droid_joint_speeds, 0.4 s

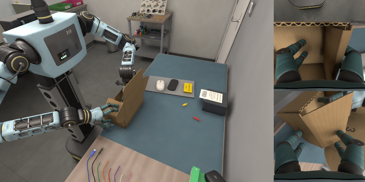R joints -5 66 -30 128 61 -23 -15, 410 -132 880, 50 67 -54, 33 43 84, 84, tips 18 -50 131, 19 50 131, -19 50 131, -19 -50 131. L joints 55 24 -79 97 57 -93 -26, 417 59 820, 1 6 -100, 10 99 7, 66, tips 18 41 131, 19 -41 131, -19 -40 131, -19 41 131. Torso joints 713. Base. Camera 724 -505 1467, -32 67 -67, 92 38 -6

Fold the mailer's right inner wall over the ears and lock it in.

[0.28, -0.15, -0.04, -0.41, 1.46, -0.58, -1.69, 0.27, -0.001, 0.002, -0.003, 0.000, 0.000, 0.000, 0.000, 0.000, 0.000, 0.000, 0.000, 0.000, 0.00, 0.00, 0.00, 0.01, 0.00, 0.00, 0.00, 0.40, 0.000, 0.000, 0.000, 0.000, 0.000, 0.000, 0.000, 0.000, 0.000, 0.000, 0.000, 0.000, 0.000, 0.000, 0.000, 0.000]
